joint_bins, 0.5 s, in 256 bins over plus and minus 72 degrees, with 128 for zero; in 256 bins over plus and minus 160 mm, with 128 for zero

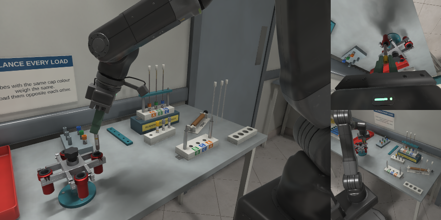R joints -50 33 87 7 41 -19, 449 393 194, 15 31 -94, -90 43 0, 14. Torso joints 456. Camera -81 495 443, 80 -49 -36, -51 -86 3

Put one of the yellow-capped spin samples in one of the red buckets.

127 129 128 128 127 129 20 128
